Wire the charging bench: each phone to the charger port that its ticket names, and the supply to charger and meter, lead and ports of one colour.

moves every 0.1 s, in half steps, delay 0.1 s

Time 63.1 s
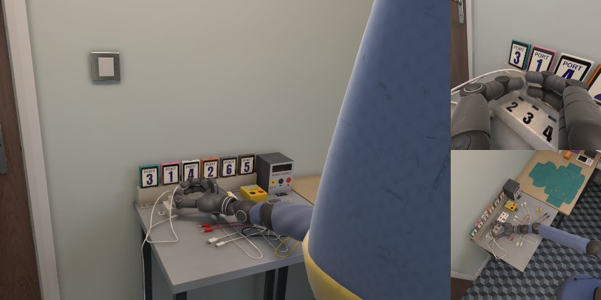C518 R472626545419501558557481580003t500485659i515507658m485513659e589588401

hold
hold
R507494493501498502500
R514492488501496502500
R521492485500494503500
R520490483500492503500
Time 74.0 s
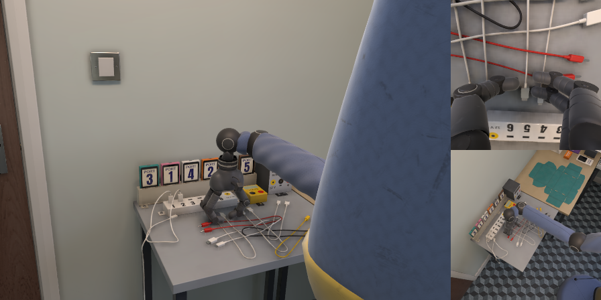C518 R510643530499600500409499459021t500477658i515521660m485521659e569573426

R497498502m500501502
hold
hold
hold
hold
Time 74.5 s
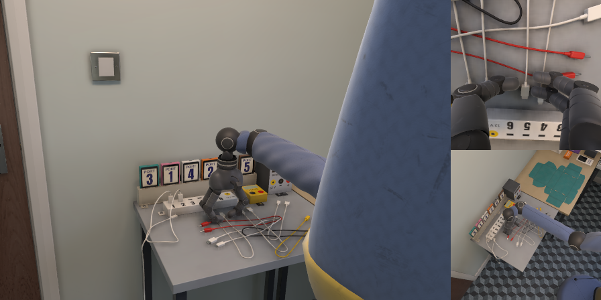C518 R509643530499600500409499459021t500477658i515521660m485520660e569572426

R499500498
R497504502
hold
R497506500m500502502
Rt500505500i500496500m500496501
hold
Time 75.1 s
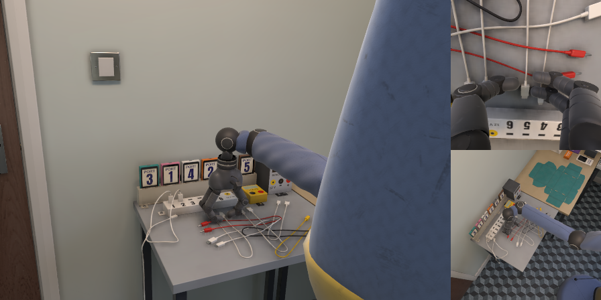C518 R509643531499600500409499459020t500477658i515520659m485519659e569572428

R500504497500500497500i500496501m500496501
Rt500503500i500496501
Rt500501499i500499500m500500501
Rt500505497i500496499m500497499
R502506496t500509495i500493497m500493497
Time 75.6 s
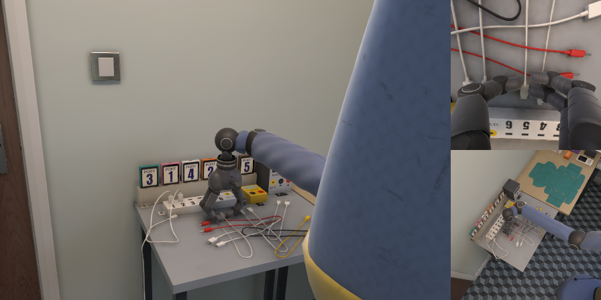C518 R508643531499600500409499459011t500482658i515517659m485515659e570572428

hold
hold
R499506496t500508496i500497499m500492498
R499506496i500498500
R499506496i500499500m500492498
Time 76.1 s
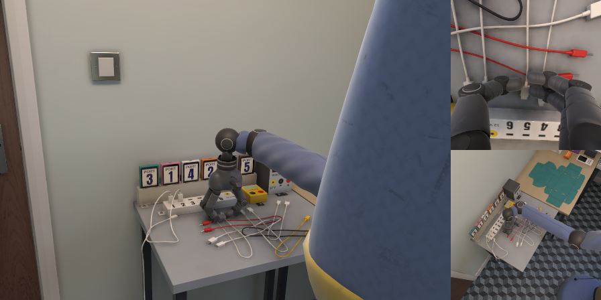C518 R509644531499600501409499459006t500484657i515510657m485516659e570572428

Rt500508496i500498500m500491498
hold
hold
R499508496t500509496m500490497
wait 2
R500506497
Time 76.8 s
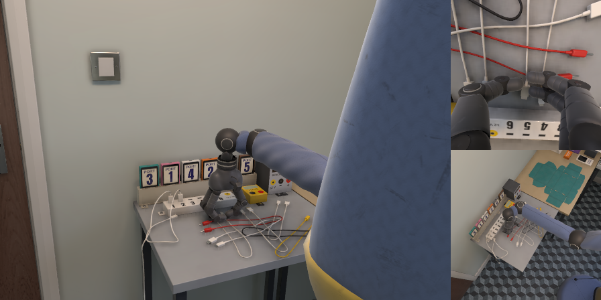C518 R509643531499600501409499459006t500485658i515510657m485516659e570572428

R503504498
R510504500
R517504503
R522504507
R522506504
R516506501
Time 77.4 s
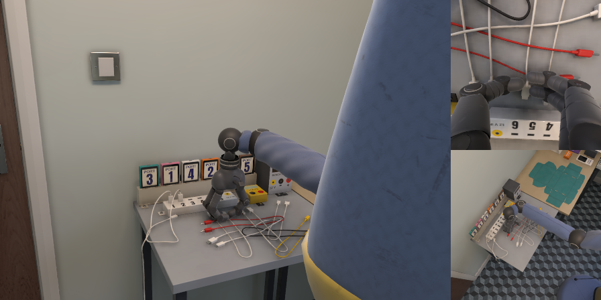C518 R512643533499600501409500459005t500486658i515510657m485517660e571572429

R509506499
hold
hold
hold
hold
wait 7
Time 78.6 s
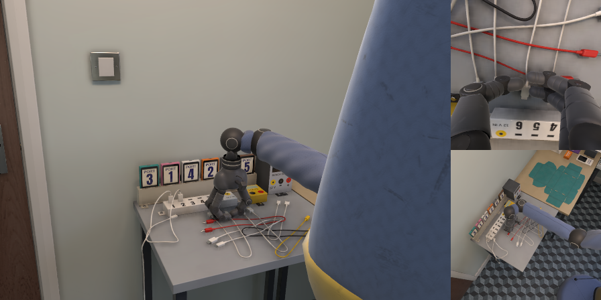C518 R513644533500600501409500459005t500486658i515510657m485517660e572572429

hold
hold
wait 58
R502500496
R502492496
R499478496500506500500i500497499
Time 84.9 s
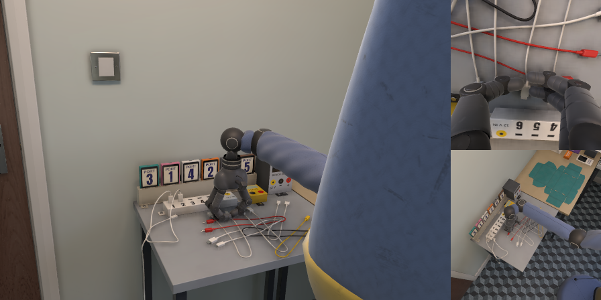C518 R513643533500600500409500459005t500485658i515510657m485517660e571572428

R494464492500514503500
R485456489500530507500m500489496
R478456486501546509500t500509495i500497499m500488495
R472466481500566510500
R465474478501584512500
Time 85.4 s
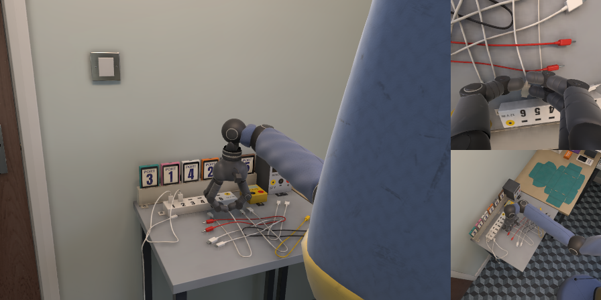C518 R509635531493600501401493491004t500485659i515508657m485516661e563575419

R461480479506594508500t500510494m500488495
R462482481511598505500
R465482488519596509500
R469482498529594516500
R476482507537586528500
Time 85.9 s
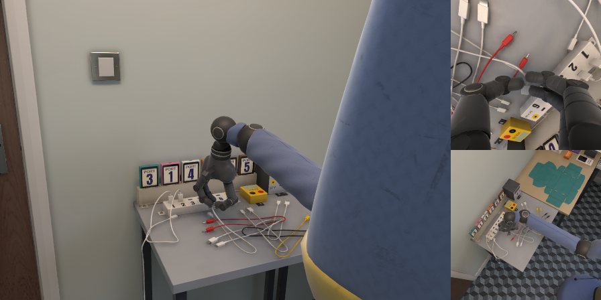C518 R499630529492598521430480568004t500486659i515508657m485516661e578582411

R479482515539576538500
R481482518540568553500
R480482524540562563500
R479484525535554576500e567520452
R477484526528542588500e517534407
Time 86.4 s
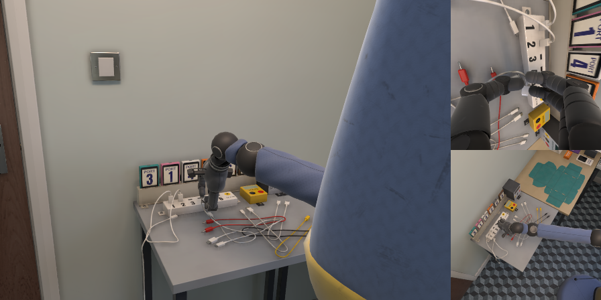C518 R492625535474577559500439579004t500486659i515508657m485516661e606586409

R477490526517528593500e483538387
R478492528508514595500e469528409
R476496529501502595500e469514446
R476502529495490592500
R475504527491482587500e463490531
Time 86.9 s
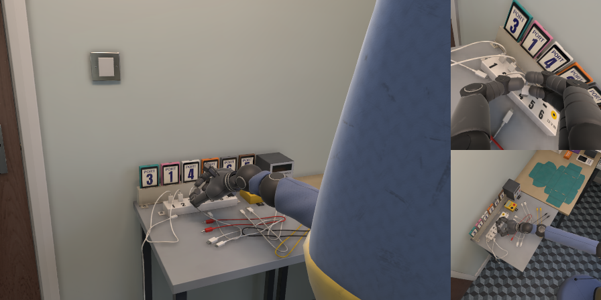C518 R485623543435536567554461574004t500486659i515508657m485516661e599591391

R477506523492480575500e456486549
R477506519493486556500e456482556
R482506513498492536500
R489502508500496517500t500508495i500499500m500489495
R496500501502498506500t500505497i500501501m500491497
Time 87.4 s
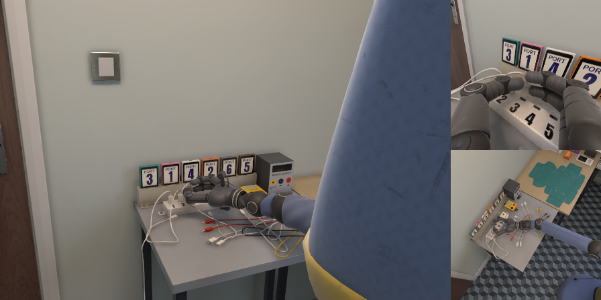C518 R480625549419506558557490581004t500486659i515508657m485516661e591588400

Ri500502501
hold
hold
hold
R503496493498506497500
R507494490494514495500
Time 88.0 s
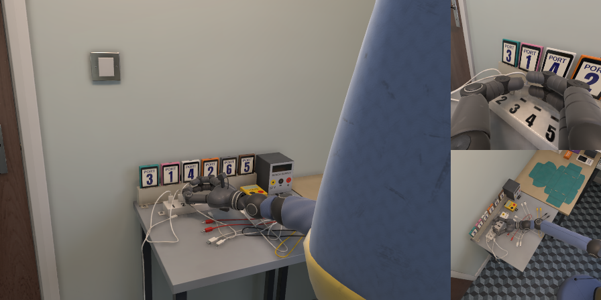C518 R480625549419505558557490581005t500485659i515509658m485516662e590588399

R510492483490520493500i500499500
R513490484490522493500
R513492484489524491500
R514494485489524491500t500507496m500491496
R514492488491522491500t500508495i500498499m500490495
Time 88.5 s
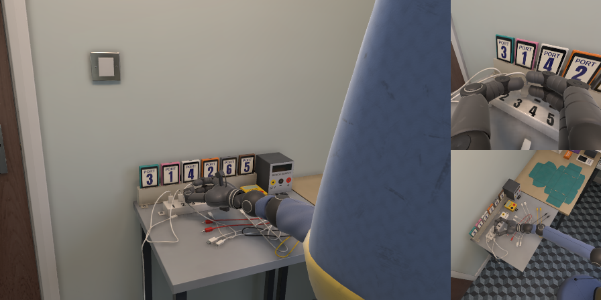C518 R483624545432518571571493570005t500485659i515509658m485516662e584592383

R512494489493518493500t500509495m500489495
R507496493495512496500t500510494i500497499m500488495
Rt500507496i500500501m500490496
Rt500506496i500501500m500491496
Ri500501500
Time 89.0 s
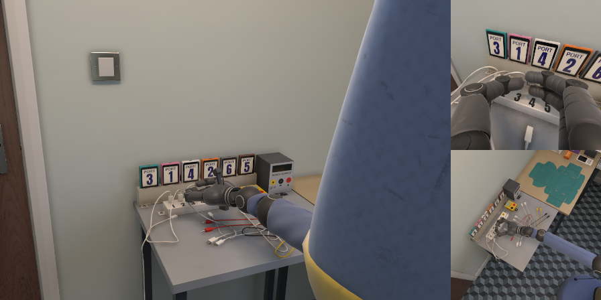C518 R485624544439523576577493563004t500485660i515508658m485516662e580592377

hold
hold
R494496499503504500500
R491498501506508501500
R490498503506510501500t500507496
R490500503506510501500t500506496
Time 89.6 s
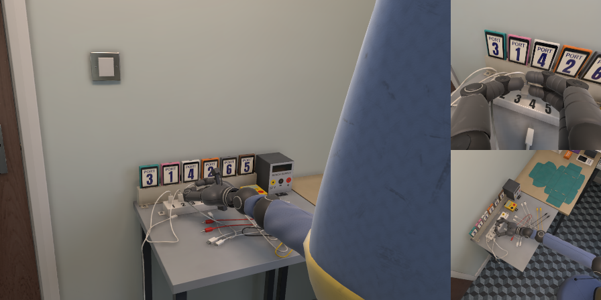C518 R484624545442521579579492560004t500485660i515508658m485516662e577592376

R490498503506510501500
R490498503506510501500
R490496503507510503500
R490498503505510504500
R490498503504512502500
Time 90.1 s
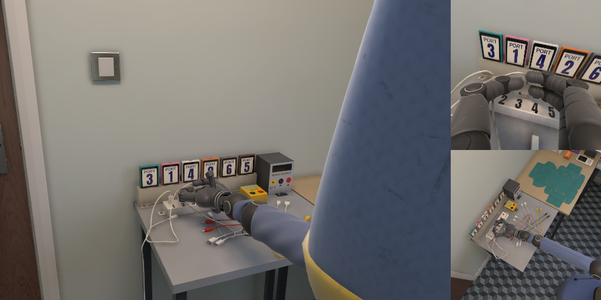C518 R482624546449516584584490553004t500485660i515508658m485516662e570590374

R490498503506510501500
R490498503506510501500t500507496
R491498504506510501500t500506496
R491502501504506502500t500507496
R500508500t500506496
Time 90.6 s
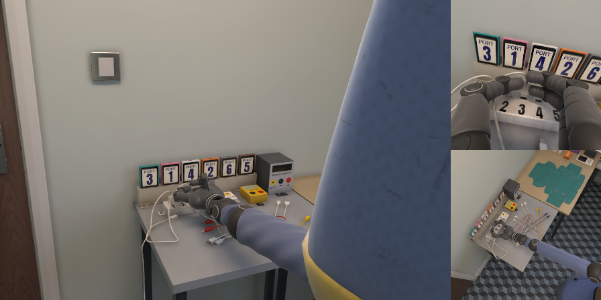C518 R479625548456511589589489545004t500485660i515508658m485516662e564589374

R502510499
R500510497
hold
R500500497t500507496i500499500m500490496
Rt500506497i500500501m500491496
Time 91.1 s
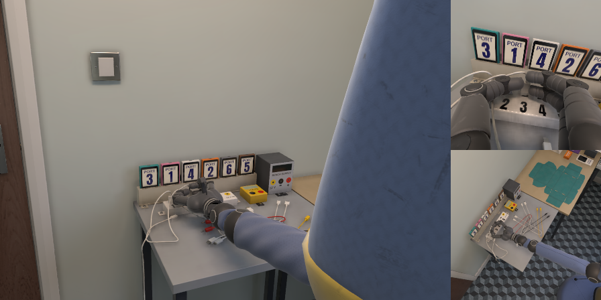C518 R479627548456511589589490545004t500486659i515508658m485516662e564589375

hold
hold
hold
R502496499
hold
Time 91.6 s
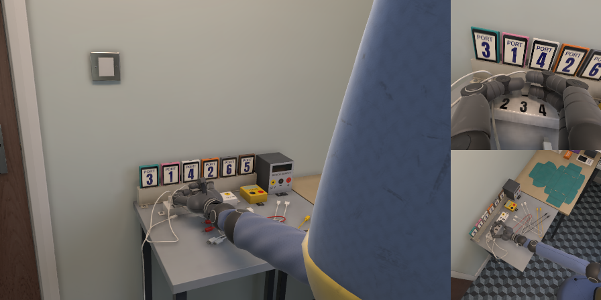C518 R479627548456511589589490545004t500486659i515509659m485516663e564589375

hold
hold
hold
Rt500506497i500499499m500489495
R499502498t500509495i500497498m500487493
R499508498t500510494i500496498m500486493
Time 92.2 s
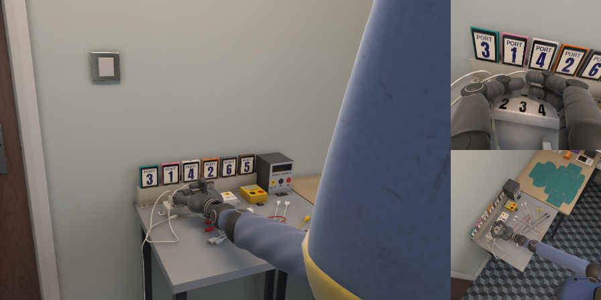C518 R479628548456511589589490545003t500487659i515508658m485516663e564589375

R500512497t500510494i500496498m500486492
R500514497t500512493i500496498m500483491
R500512497t500513492i500495497m500481489
R500512497t500514492i500495497m500478487
R500512497t500514492i500493496m500476484
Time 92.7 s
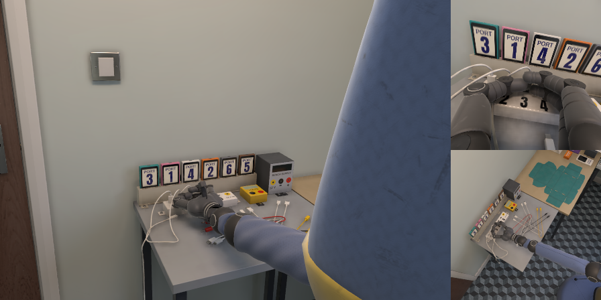C518 R479631549456510589589490545000t500492655i515504656m485518666e564588376

R500516497t500514492i500492496m500474483
Rt500514492i500491496m500473482
hold
hold
R502510496
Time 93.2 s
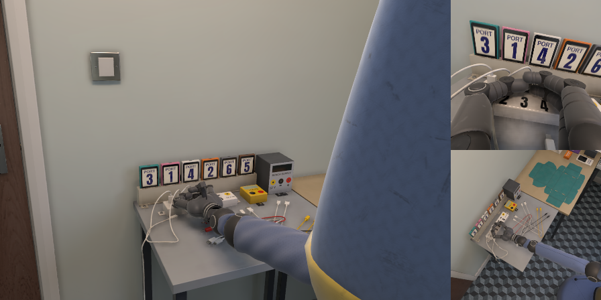C518 R479631549456510589589489545000t500493655i515504656m485519666e564588377

R503504493m500476486
R505502489t500508496i500496499m500479488
R502496486t500497502i500503502m500497496
R505492479t500482505i500517504m500515501
R507490478t500479505m500517500
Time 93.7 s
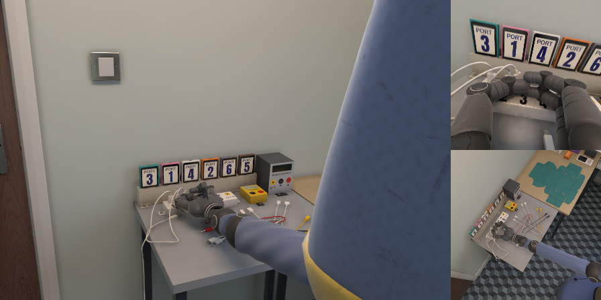C518 R480631547456511589589490545000t500492655i515508657m485508659e565589374

R506492484i500516503m500517502
Rt500492501m500510501
Rm500504500
Rm500501500
hold
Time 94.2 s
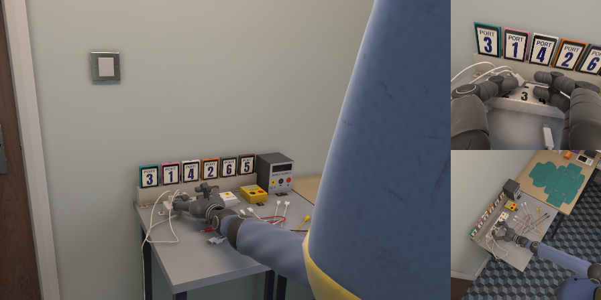C518 R481630545456511589589490545026t500475659i515523660m485524660e566589372

hold
hold
hold
hold
hold
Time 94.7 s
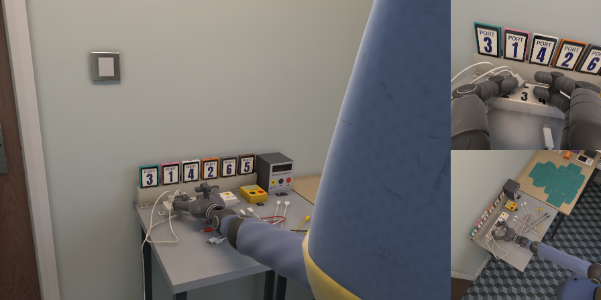C518 R481630545456511589589490545026t500475659i515523660m485524660e566589372

hold
hold
R502494496
R503492493
R505490489500498497500
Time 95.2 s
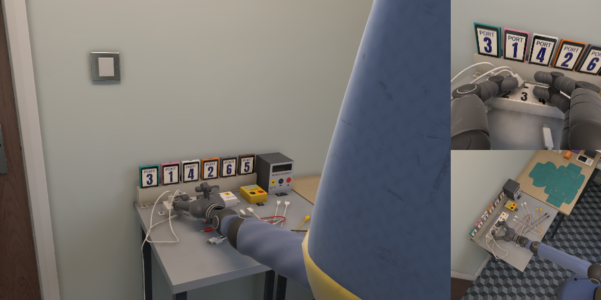C518 R481630545456511589589490545026t500475659i515523660m485524660e566589372

R508488487499494496500
R509486489501484492500
R506486491502476486500
R502484496503466480500
R498484497503458476500
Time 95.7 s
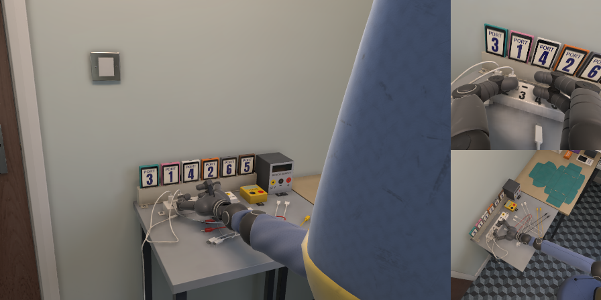C518 R482627542444515581579481558026t500475659i515523660m485524660e578592375

R496486498503452473500
R494486499503450473500
R494486499502448472500
R496486501502448472500
R496488501502450472500
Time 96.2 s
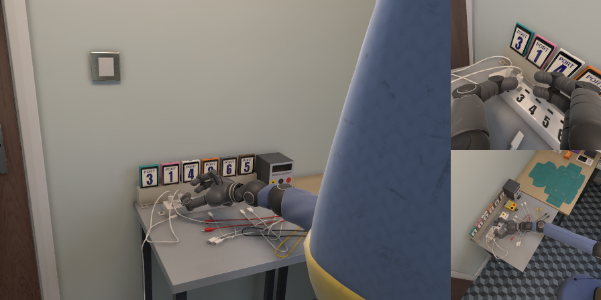C518 R480625542421531553542463583026t500475659i515523660m485524660e600589399

R494490502502450472500
R495492506502450472500
R496494508502450472500
R499498508500454473500
R499498508501460477500
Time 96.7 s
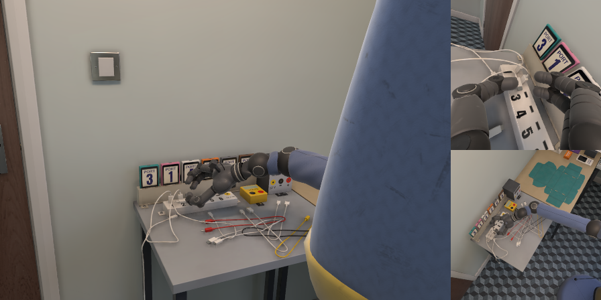C518 R478625543416550520496457590026t500475659i515523660m485524660e607574431

R499498506500470483500
R498496501499480488500
hold
hold
hold
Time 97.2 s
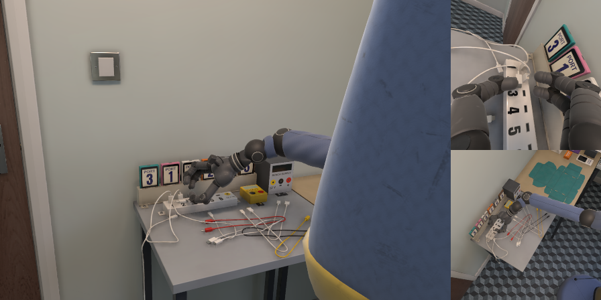C518 R478626544419557508479458588026t500475659i515523660m485524660e605566443

hold
hold
hold
hold
R499496498497504495500t500502499i500498499m500499499
R498498501493510490500t500507497i500495498m500495498
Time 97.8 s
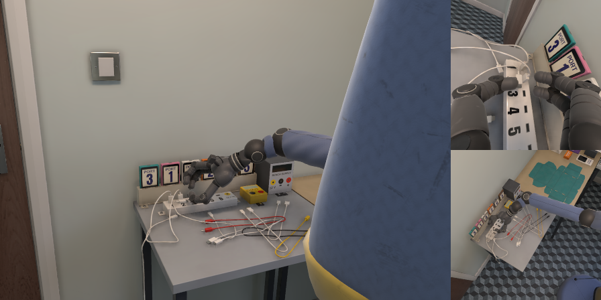C518 R478626544419558508479459589026t500475659i515523660m485524660e604566443

R496500501487518482500t500503499i500498499m500498499
R494504502483526473500t500507497i500495498m500495498
R491504504478534466500t500498501i500500501m500499501
R490506507475540461500t500502500i500497500m500498500
R490508507475538461500t500497502i500502501m500501501
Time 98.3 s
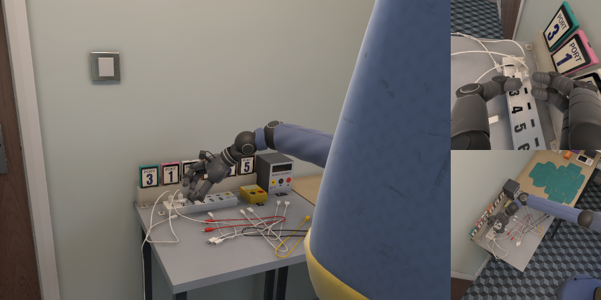C518 R477628545435575514492476597017t500480657i515519659m485520659e597565444

R487508506478534466500i500501501m500501501
R491510504484526474500
R491510501490516483500
R494508499495508489500
R496502498
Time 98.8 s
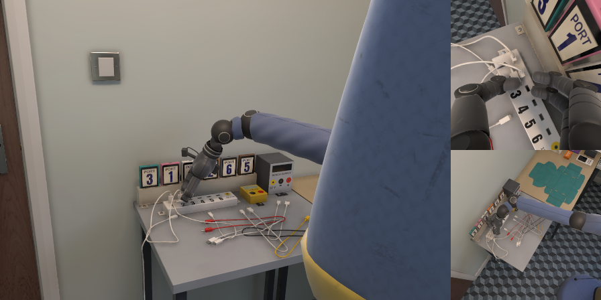C518 R475632547457589513512491599019t500479658i515520660m485521660e584560449

R499500498
hold
R500496497
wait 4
R499498498
hold
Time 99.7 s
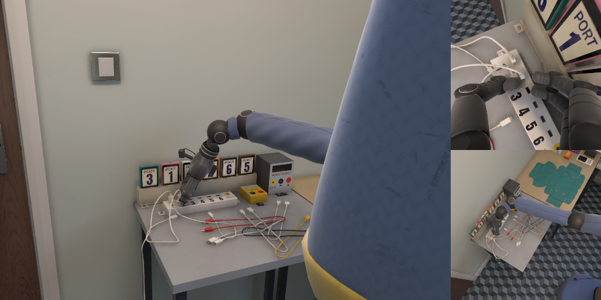C518 R475632548458590514512491599019t500479658i515520660m485521660e583560449

R499500498
hold
R502500499
R508500501t500499501
R515500504
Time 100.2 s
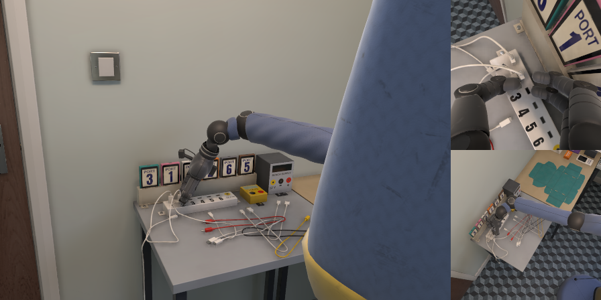C518 R475633548458590513512491599019t500479658i515520660m485521660e583559449

R519502506
R522504507
R524502510t500499501
R524502510
R526502509
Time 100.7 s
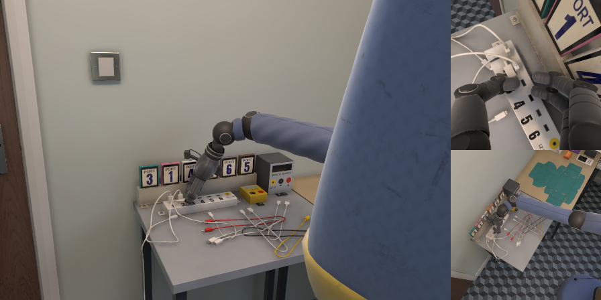C518 R480634551458590514512491599020t500478659i515520660m485520659e586559450

R527504510
R527506510
R525506507m500502502
R518506504m500503503
R511506502m500504504
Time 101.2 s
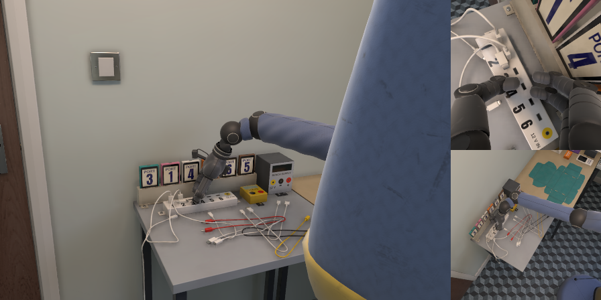C518 R486634554458590514512490599019t500478659i515520660m485518658e589558451

hold
R505506497m500506505
Rm500507506
hold
Rm500508507
Rm500509507
hold
R502504496m500510507
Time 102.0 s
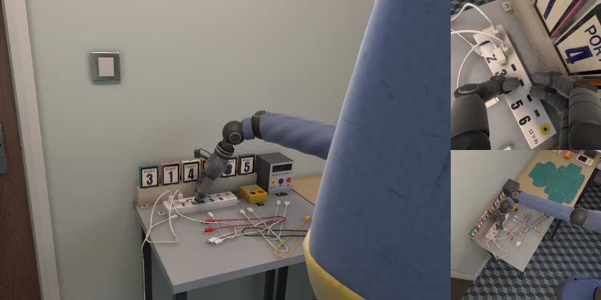C518 R487634554459590514512490599019t500478659i515520660m485517658e589558451

R500500497m500511507
R495498493499500498500m500511507
R485494489498500494500m500511506
R467492482497500490500m500510505
R454492474497500482500m500507503
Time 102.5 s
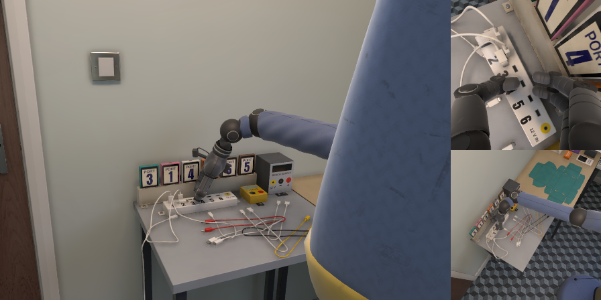C518 R483633552464592513512491599024t500478659i515520660m485527664e586557452

R451492473498500480500m500503501
R458494476497500482500m500498499
R470496482498500487500m500493496
R484498487m500492496
R491500491499500496500
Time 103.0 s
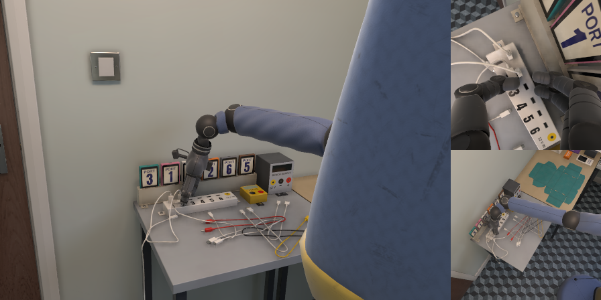C518 R476633548475596511511491599022t500478659i515520660m485524662e574553453

hold
hold
R500498497m500499499
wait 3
R500500497
R500502497
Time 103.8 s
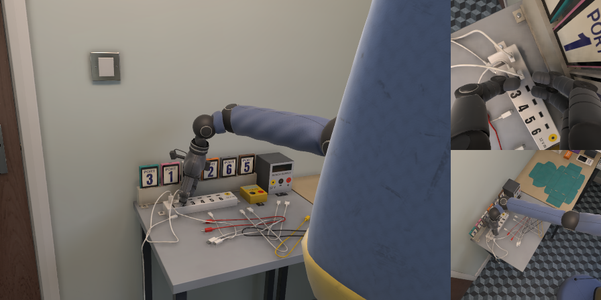C518 R475634548476596511511492599019t500479658i515520660m485521660e573552454

R500496497
hold
hold
Rt500498501
hold
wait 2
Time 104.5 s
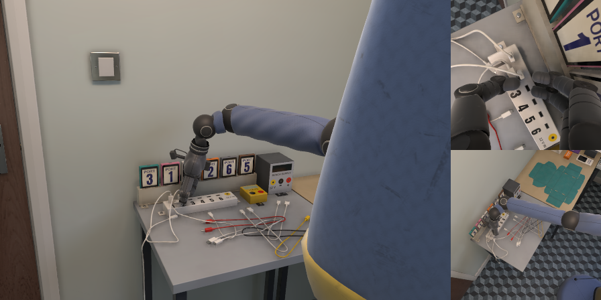C518 R476633548476596511511492599020t500478658i515520660m485521660e573553454

hold
R500498497
R503498498
R507498500t500499502
R511500502
R515500504
R518498504
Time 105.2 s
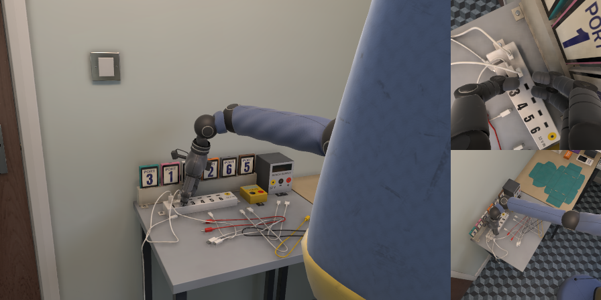C518 R477634549476596511511492599020t500478659i515520660m485521660e575553454

R519498506
R522498507t500501499
R523500508
R523500508
R523500508
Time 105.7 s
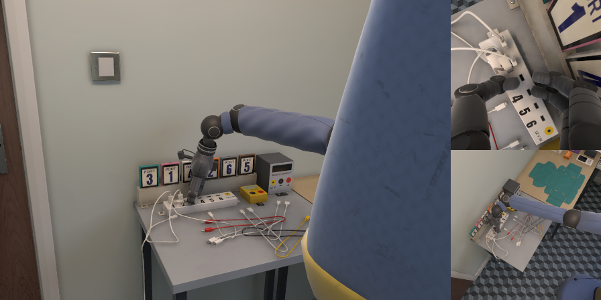C518 R483635551476596511511491599020t500478659i515520660m485521660e578553455

R525500507
R523500508
R519500506
R518500504
R514502502m500501502
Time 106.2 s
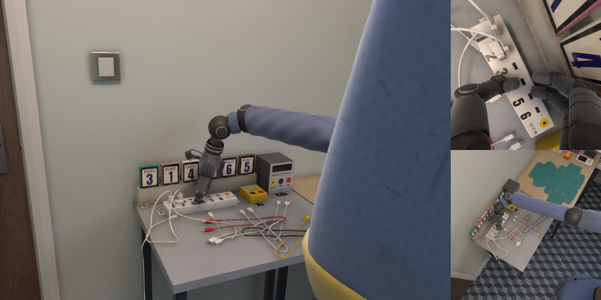C518 R488635554476596511511491599019t500478659i515520660m485520659e581553456

R508502501
R504500499m500502502
hold
Rt500499500m500503503
Rm500504503
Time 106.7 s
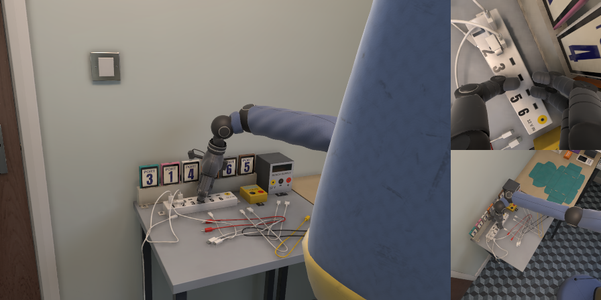C518 R490635555476596511511491599019t500478658i515520660m485519659e581552456

hold
Rm500505503
hold
R499494496
R498482494m500506504
R482474488
R459470480m500501500
R439478470m500497498
R430488464
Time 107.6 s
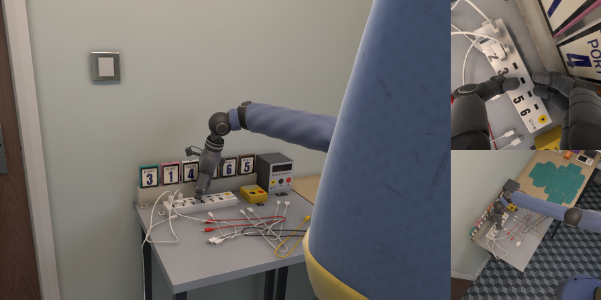C518 R484631552476596511511491599022t500477659i515520660m485524662e577553455

R440498467t500501500
R458500476
R479502488
R494504495
R499506496
